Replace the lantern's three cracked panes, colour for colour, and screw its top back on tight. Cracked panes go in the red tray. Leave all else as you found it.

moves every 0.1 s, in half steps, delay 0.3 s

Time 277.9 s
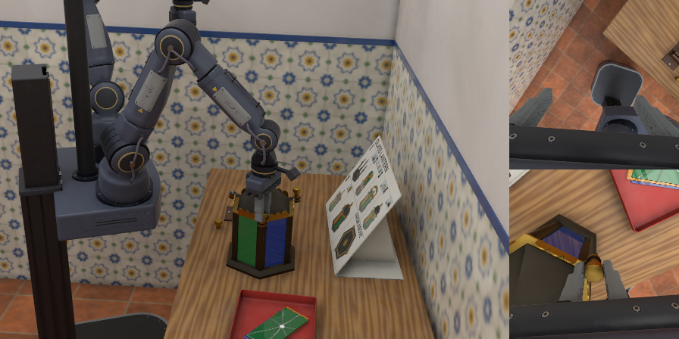C525 R512713624500600501442501418025e456600632 L442647796500600500552500414110e371596765

R497498499498622501500e513504554
R497498499498624501500
R497498499500624500500
R497498499500616500510
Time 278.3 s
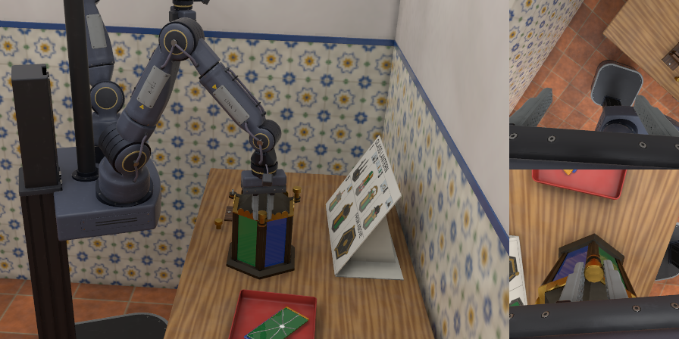C525 R512714624500600500400501495025e458600639 L442647796500600500552500414110e370596765

R497498499500572500500
R497498499500528500500
hold
hold
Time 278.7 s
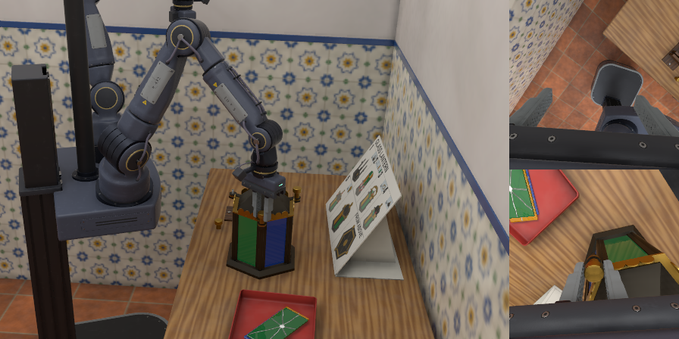C525 R512714624500600500429500571025e461601651 L442647796500600500552500414110e370596765

hold
R500500500500492500500
R497500499500450500500
R497498499500404500500
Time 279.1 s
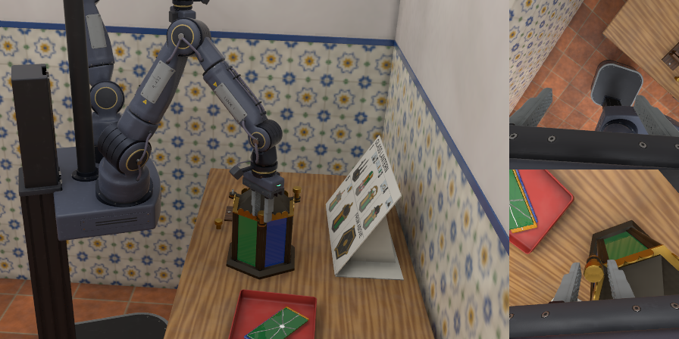C525 R511713624500600500433500575035e461602652 L442647796500600500552500414110e370596765

R497498499500380500500
R499498498500376500500
R500498500500378500500
R500498500500376500500
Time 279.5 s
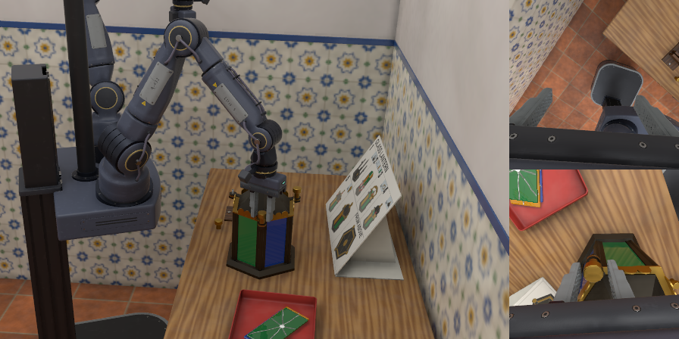C525 R511713624500600500407500537035e460601648 L442647796500600500552500414110e371596765

R497498499500374500500
R497500499500376500500
R497500499500380500500
R498498501500378500500
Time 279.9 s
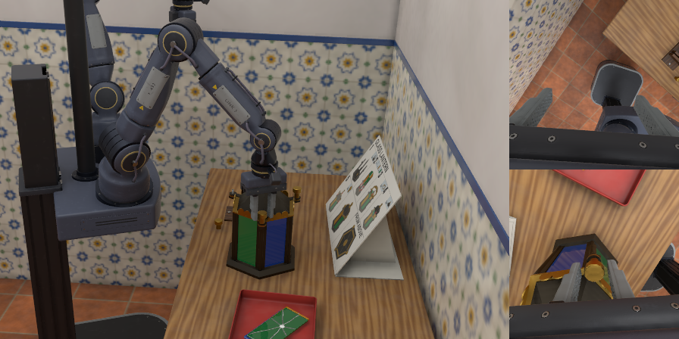C525 R512713624500600500413500450035e458600637 L442647796500600500552500414110e371596765

R498498501500378500500
R497498499500376500500
R497500499500374500500
R497500499500374500500
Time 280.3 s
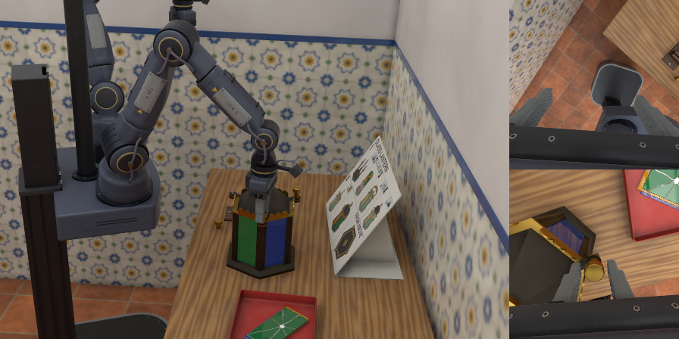C525 R511713624500600500484500401035e456600630 L442647796500600500552500414110e371596765

R499498498500376500500
R499498498500380500500
R498498501500376500500
R498500501500376500500
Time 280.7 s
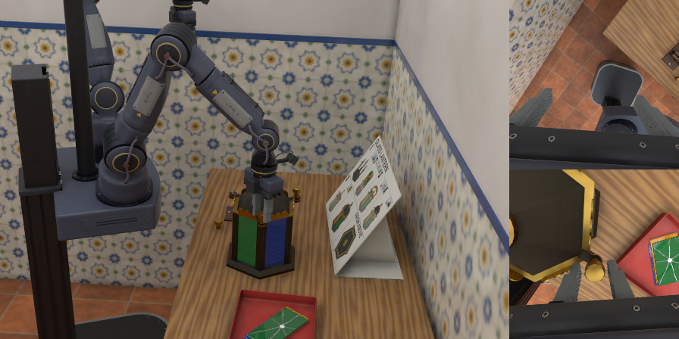C525 R511714624500600500568500426035e455601624 L442647796500600500552500414110e371596765

R497498499500374500500
R497498499500376500500
R497498499500378500500e498502492
R497500499500386500500
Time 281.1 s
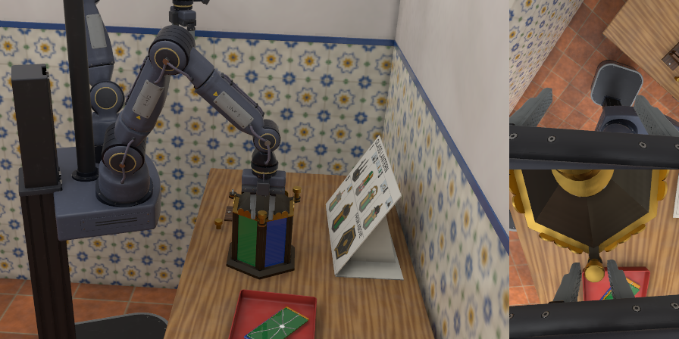C525 R511714624499600500600501507035e454601620 L442647796500600500552500414110e371596765

R498500501500426500500
R498498501500472500500
hold
R499498498
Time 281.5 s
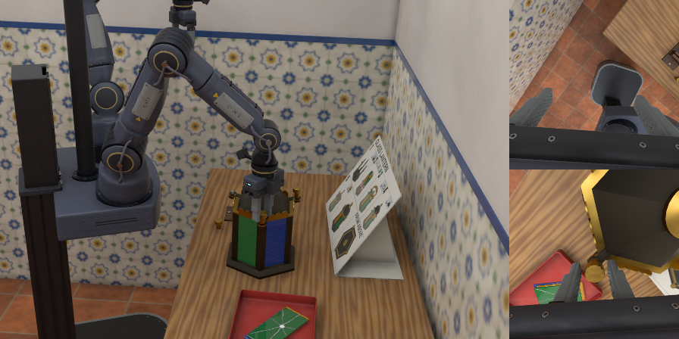C525 R511713624499600500562501579035e454602617 L442647796500600500552500414110e371596765

R499500498500500500479
hold
hold
hold
hold
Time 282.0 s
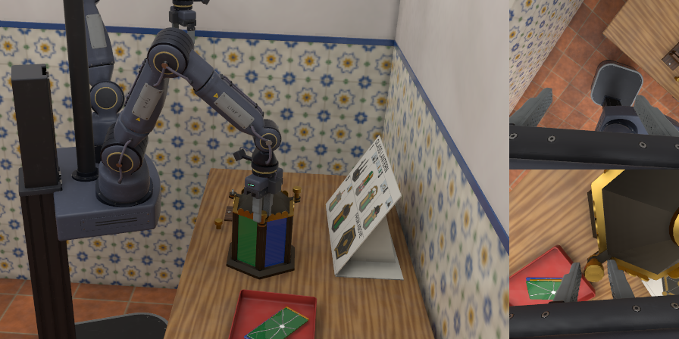C525 R512713624499600499557501582035e454602617 L442647796500600500552500414110e371596765

hold
R497498499502508499500
R497498499502546499500
R497498499499588498500
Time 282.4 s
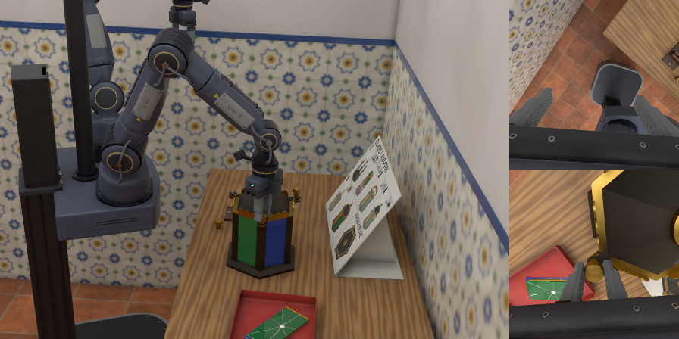C525 R512714624499600499557501582025e454602617 L442647796500600500552500414110e371596765

R497498499499608498500
R498498501500614500500
R498498501500614500500
R498498501500614500500
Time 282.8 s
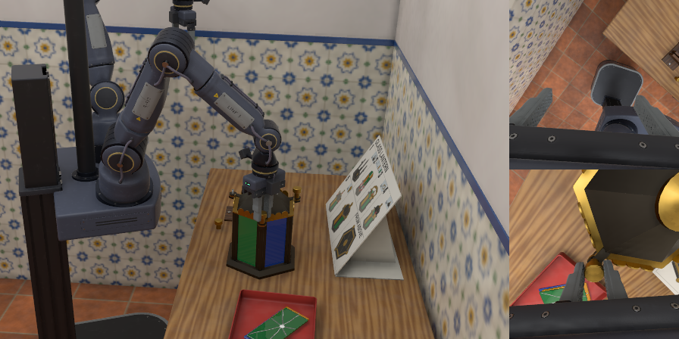C525 R512714624499600500580501560024e454602618 L442647796500600500552500414110e371596765

R497498499500612500500
R497498499500612500500
R497498499500614500500
R497498499500614500500
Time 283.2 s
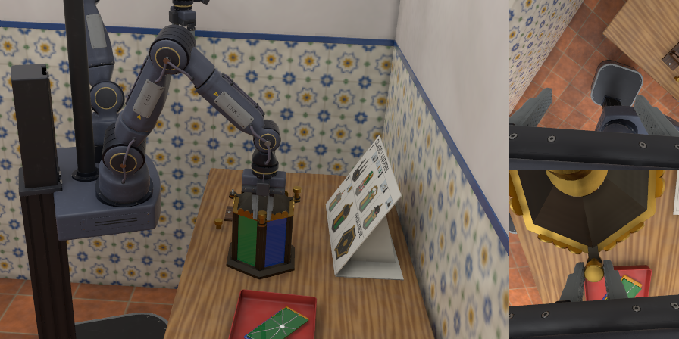C525 R512714624499600500598501482024e455601621 L442647796500600500552500414110e371596765

R497498499500614500500
R497498499500614500500
R497498499500612500500e505496529
R497498499500610500500
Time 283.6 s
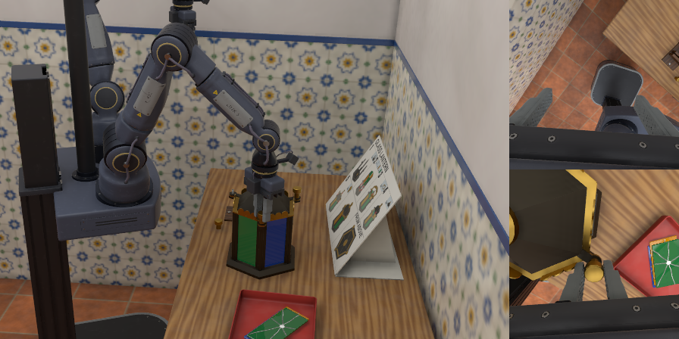C525 R512714624500600501554501416024e455601625 L442647796500600500552500414110e371596765

R498498501500612500500
R497498499500614500500
R497498499500612500500
R497498499500610500500
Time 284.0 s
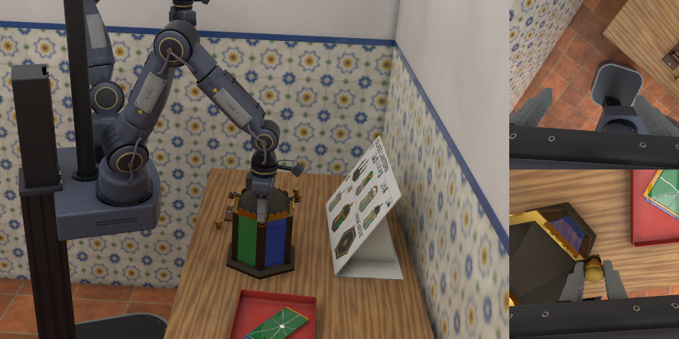C525 R512714624500600501475501403024e456600630 L442647796500600500552500414110e371596765

R497498499500614500500
R497498499500612500500
R497498499500590500500
R497498499498572501500
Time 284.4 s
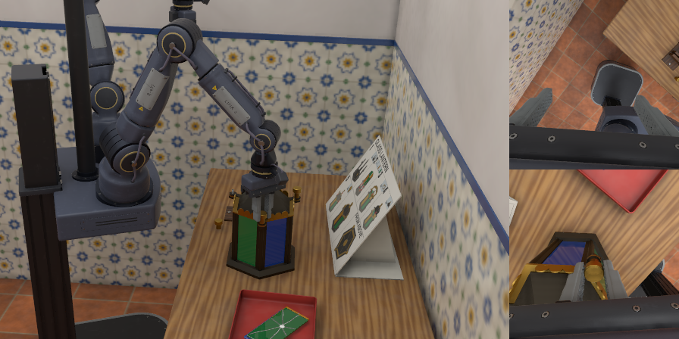C525 R512714624500600500413501452024e457600636 L442647796500600500552500414110e371596765

R497498499498562501500
R497498499500556500500
R497498499500536500500
hold
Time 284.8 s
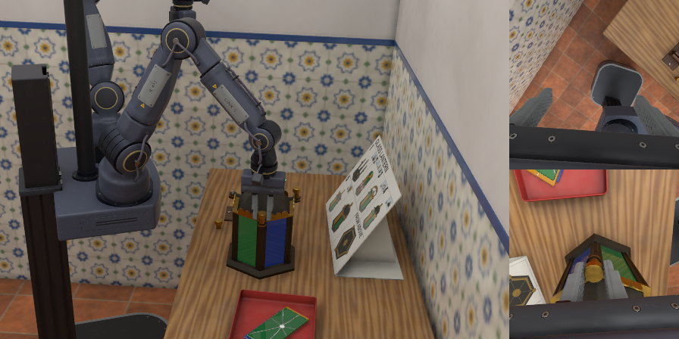C525 R512714624501600500401501517024e459600643 L442647796500600500552500414110e370596765

hold
hold
R497498499500504500511
hold
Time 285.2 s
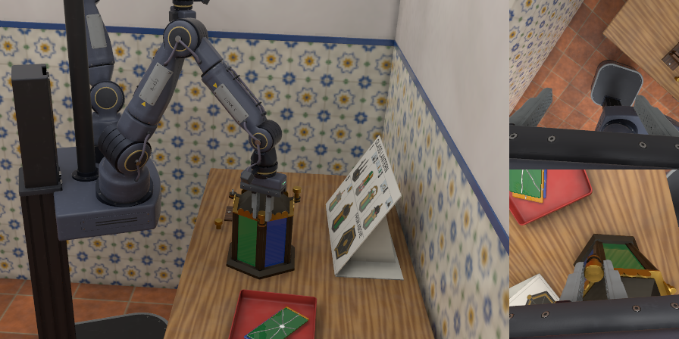C525 R512714624500600500409501541024e460600646 L442647796500600500552500414110e370596765

R497498499500502500500
hold
hold
hold
hold
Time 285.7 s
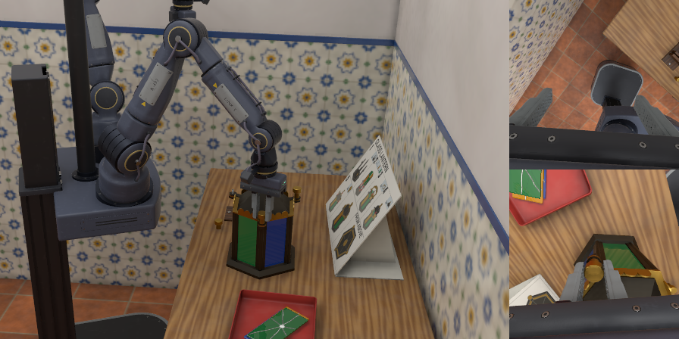C525 R512714624500600500409501542024e460600646 L442647796500600500552500414110e370596765

hold
R498472501
R496448502500496500500
R484446512500480500500
R470464526500460500500
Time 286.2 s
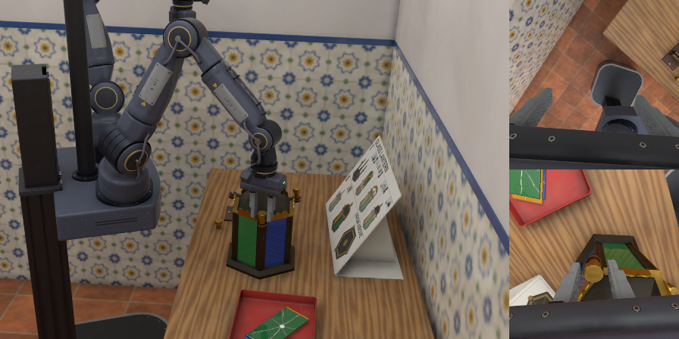C525 R511714624500600500409500542035e460600646 L442647796500600500552500414110e371596765

R453484541501436502500
R441502551501418502503
R435508558500408500500
R434508561500406500504
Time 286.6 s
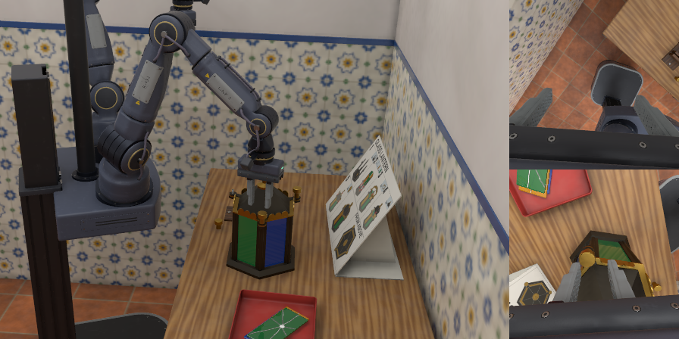C525 R509704627501600500404501529035e450596643 L442647796500600500552500414110e371596765

R440508563500408500500
R444508563501410502500
R450508567501406502500
R459508567500408500503
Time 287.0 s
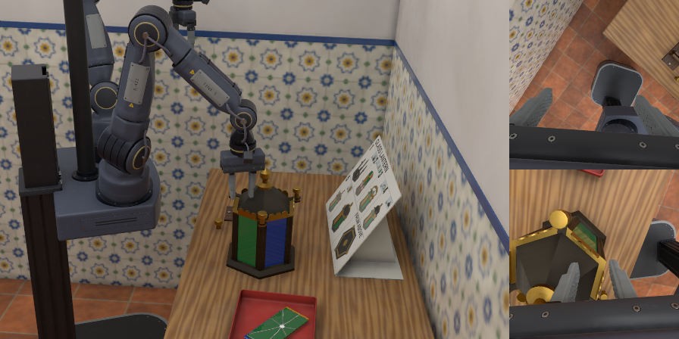C525 R496705638501600500406501466039e439593634 L442647796500600500552500414110e371596765

R465510575500408500500
R471508577500410500500
R479508579501410502500e515500544
R485508583501408502500
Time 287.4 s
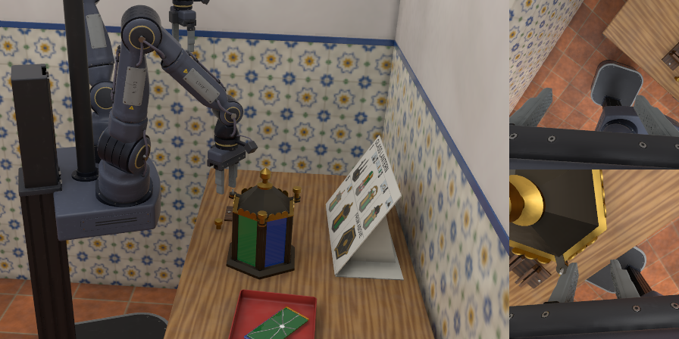C525 R486707652500600500449500414042e435593630 L442647796500600500552500414110e371596765

R491508587500406500500
R494512583500408500503
R494534583501410502500
R493560577501416502500
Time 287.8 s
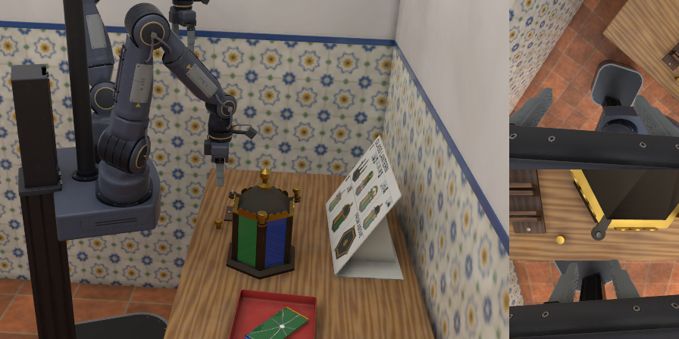C525 R481709669500600499513499401042e438593639 L442647796500600500552500414110e371596765

R496588551502444499500
R498610528502468499500
R500618509502488499500
R500608500
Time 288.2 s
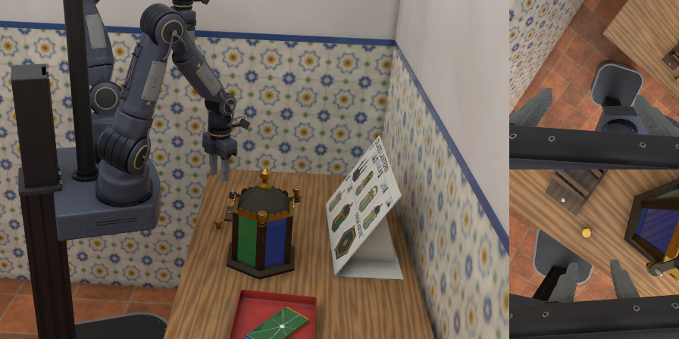C525 R479716687500600499570499429042e447596653 L442647796500600500552500414110e371596765

R498584496
R498560496
R500530496
hold
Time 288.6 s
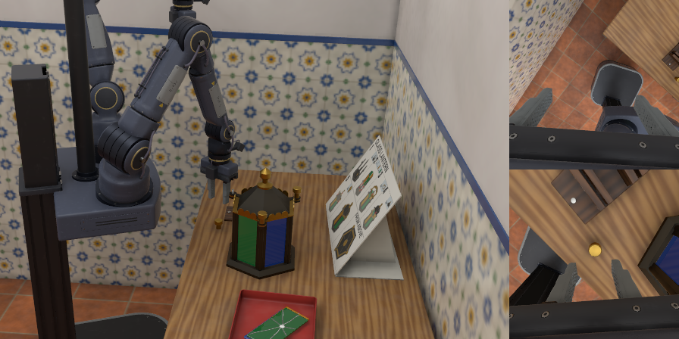C525 R479740691500600499580500440045e462607671 L442647796500600500552500414110e371596765

R498500496
hold
R499502498500500500497
R501522497501500502500
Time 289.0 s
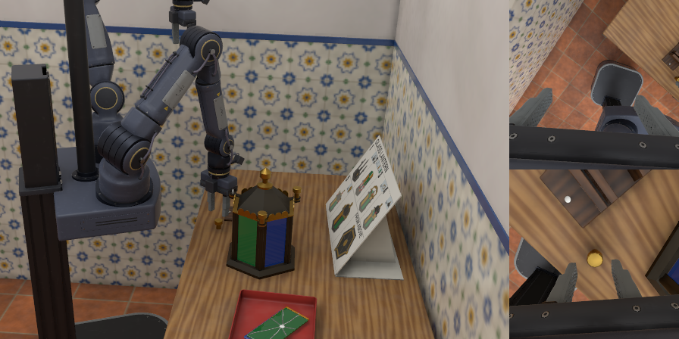C525 R479748690500600499580500440045e466613676 L442647796500600500552500414110e370596765

R501542497
R501548497
R499538498
R499522498
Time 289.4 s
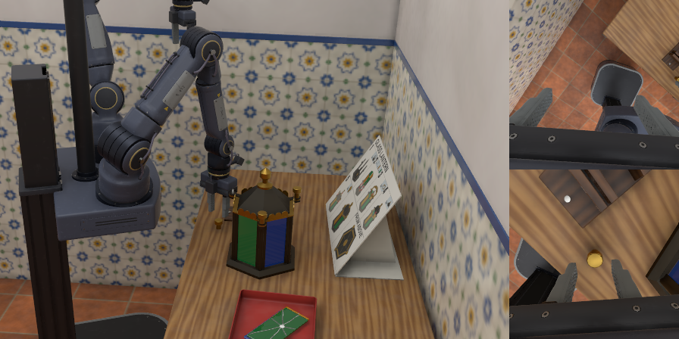C525 R479750690500600500580500440045e468615677 L442647796500600500552500414110e371596765

hold
R499500498
R497498499502500499478
hold
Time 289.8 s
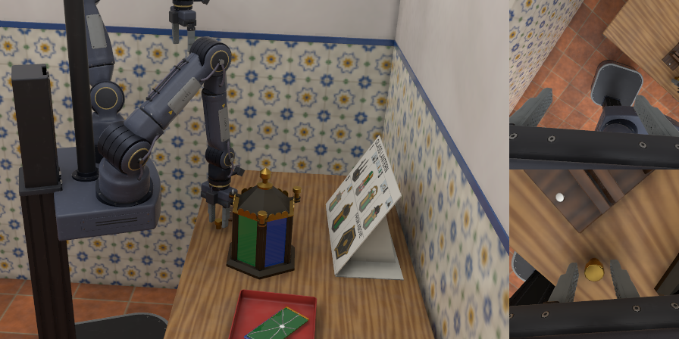C525 R480758690499600500580500440042e473622682 L442647796500600500552500414110e371596765

R499498498
hold
hold
R499500498
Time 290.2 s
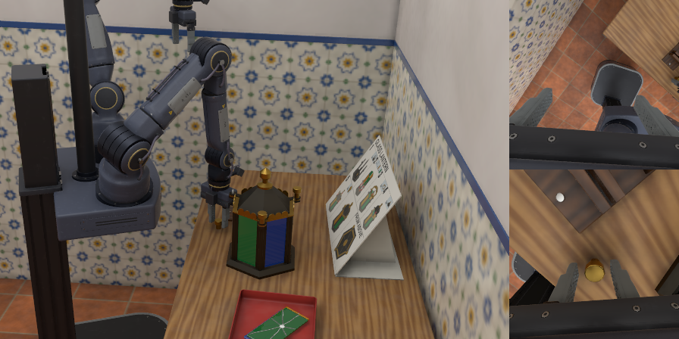C525 R479758690500600500580501440042e473622681 L442647796500600500552500414110e371596765

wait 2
R499474498
R498444496500498500500
R502416490500484500500
R506398484500464500500
